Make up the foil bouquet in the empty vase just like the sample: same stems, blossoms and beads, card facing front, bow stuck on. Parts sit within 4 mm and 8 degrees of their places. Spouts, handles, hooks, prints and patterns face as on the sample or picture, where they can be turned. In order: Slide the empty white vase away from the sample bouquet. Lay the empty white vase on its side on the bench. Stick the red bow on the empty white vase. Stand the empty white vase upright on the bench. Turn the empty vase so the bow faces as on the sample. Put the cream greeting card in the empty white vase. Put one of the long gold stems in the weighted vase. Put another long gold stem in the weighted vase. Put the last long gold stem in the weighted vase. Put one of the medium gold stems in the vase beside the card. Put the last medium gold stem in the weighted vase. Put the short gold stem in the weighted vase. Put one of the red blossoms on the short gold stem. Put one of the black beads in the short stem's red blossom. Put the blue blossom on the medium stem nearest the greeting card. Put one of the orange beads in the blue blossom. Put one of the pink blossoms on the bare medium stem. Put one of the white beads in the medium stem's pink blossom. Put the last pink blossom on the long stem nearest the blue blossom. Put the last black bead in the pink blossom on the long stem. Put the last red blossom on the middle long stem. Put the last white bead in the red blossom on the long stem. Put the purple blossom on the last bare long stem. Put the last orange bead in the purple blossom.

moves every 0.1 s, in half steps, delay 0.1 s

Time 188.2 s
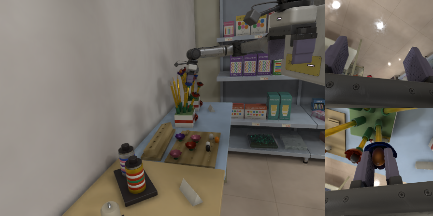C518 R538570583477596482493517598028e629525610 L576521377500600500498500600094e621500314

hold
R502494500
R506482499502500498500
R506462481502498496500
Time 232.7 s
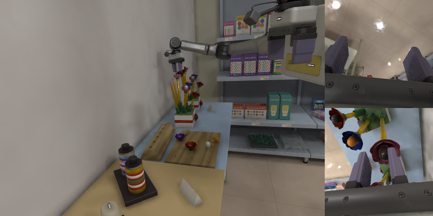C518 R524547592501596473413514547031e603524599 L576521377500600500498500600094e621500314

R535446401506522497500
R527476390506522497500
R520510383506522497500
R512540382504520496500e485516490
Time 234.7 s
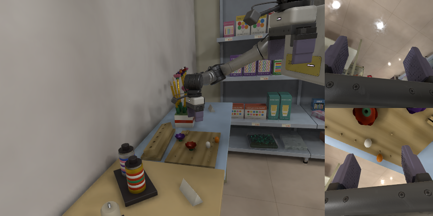C518 R532602483499600497471503596070e575561552 L576521377500600500498500600094e621500314

R480590468504516500500
R485566480502512500500
R491540489502506500500
R494516497
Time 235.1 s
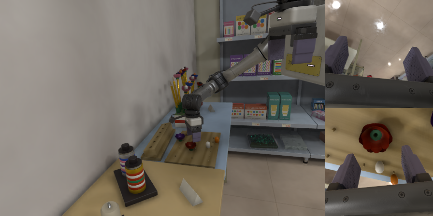C518 R529619476500600500480500598070e576566543 L576521377500600500498500600094e621500314

hold
R498500502
hold
R496504500
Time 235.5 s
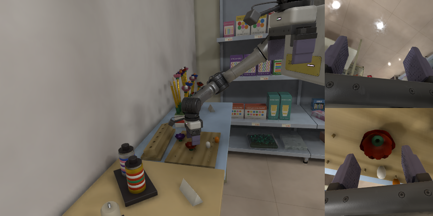C518 R528621476500600500481500598070e576567542 L576521377500600500498500600094e621500314

R490512499
R486520498
R488524497
R492526499
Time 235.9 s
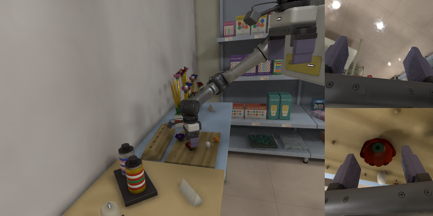C518 R526624475500600500481500598070e575567540 L576521377500600500498500600094e621500314

R496524500
R500518500
R500510500
hold
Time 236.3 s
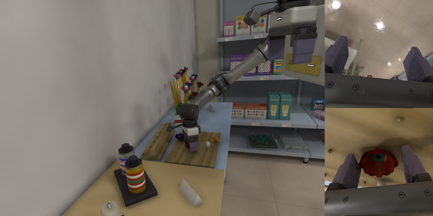C518 R525629475500600500481500598070e576569538 L576521377500600500498500600094e621500314

R500500500
R500500500500502500497
R500500500
hold
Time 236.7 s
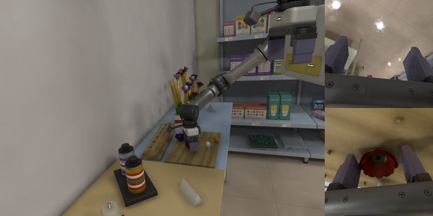C518 R525629475500600500482500598070e576569538 L576521377500600500498500600094e621500314

hold
R500498500500500500497
hold
R500500500500500500497
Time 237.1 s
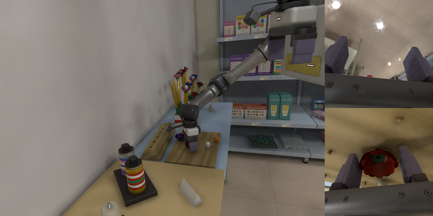C518 R525629475500600500482500598064e576569538 L576521377500600500498500600094e621500314

hold
R500500500500500500497
hold
R500500500500500500497
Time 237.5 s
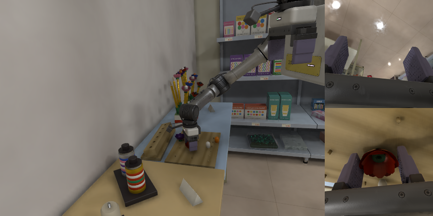C518 R525629475500600500482500598058e576569538 L576521377500600500498500600094e621500314

hold
hold
R500500500500500500497
hold
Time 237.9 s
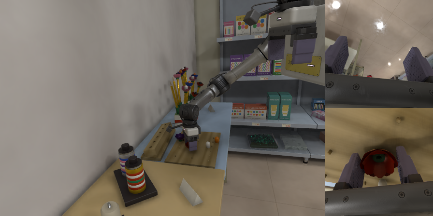C518 R525629475500600500482500598053e576569538 L576521377500600500498500600094e621500314

hold
R500502500500500500497
hold
hold
R500500500500500500497
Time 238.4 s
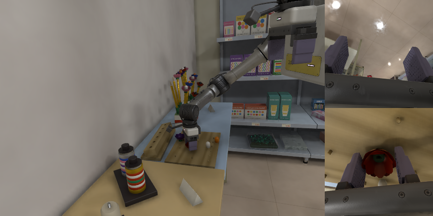C518 R525629475500600500482500598050e576569538 L576521377500600500498500600094e621500314

hold
R500492500e495490505
R500472502500500500497
R501450508
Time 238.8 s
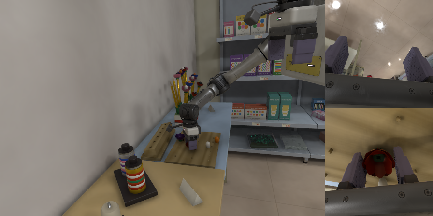C518 R525627475500600500482500598047e576568538 L576521377500600500498500600094e621500314

R502436520
R502426538500500498500
R503418562500500496497
R505412578500500496496
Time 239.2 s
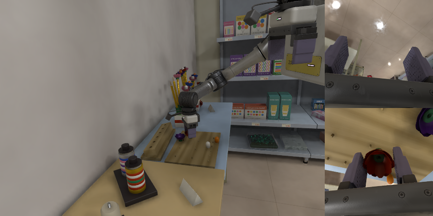C518 R526610484501600500482500598044e575561549 L576521377500600500498500600094e621500314

R506412584500500496500
R508412584500498496500
R508412582500500496500e514450569
R506414584500500496500
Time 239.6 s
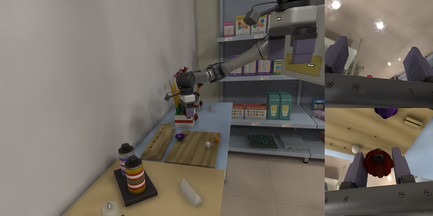C518 R527590502503600499482501598043e577552565 L576521377500600500498500600094e621500314

R500416587500500496500
R496420589500500496500
R493424591500500496500e521434556
R487430596500500496500e522430554
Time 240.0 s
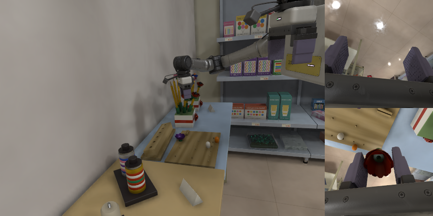C518 R526572521506600499481502598043e582540578 L576521377500600500498500600094e621500314

R480436603500500496500
R476444602500500496500e520450534
R472448602500500496500e515450526
R468450606e510456519
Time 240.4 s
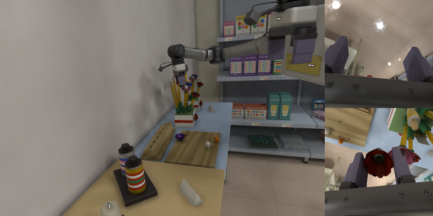C518 R521559544509600498481504598043e586528586 L576521377500600500498500600094e621500314

R468452606500500498500
R472454602500500496500e503456508
R473460592e498456502
R478474573
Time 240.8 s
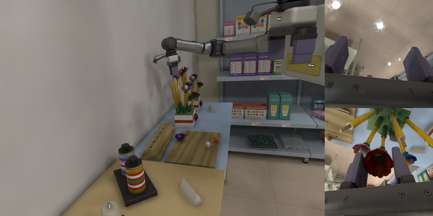C518 R514549567511599497481505598043e586519588 L576521377500600500498500600094e621500314

R491502541500500500500
R498518514
hold
R500504500
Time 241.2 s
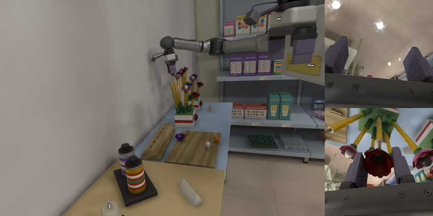C518 R512550572511599497481505598043e586519588 L576521377500600500498500600094e621500314

hold
hold
R500506500500502498500
R500512502
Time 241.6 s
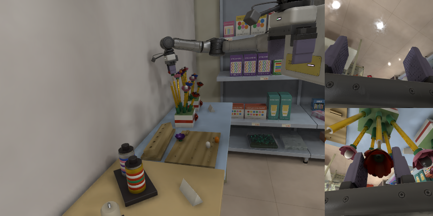C518 R512551572511599497482505598043e586519588 L576521377500600500498500600094e621500314

R500518500500500498500
R502518500
hold
hold
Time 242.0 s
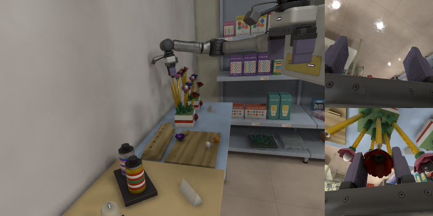C518 R513554572512599497482505598045e587520588 L576521377500600500498500600094e621500314

hold
R500500500
R500502500500500500497
R502510500
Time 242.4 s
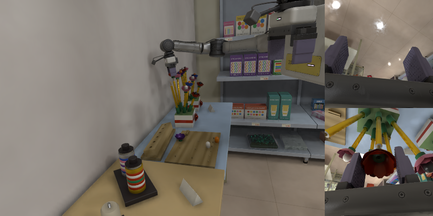C518 R513554572512599497482505598051e587520588 L576521377500600500498500600094e621500314

R502518500500500500497
R502524500
R502522500
R502512500500500500497
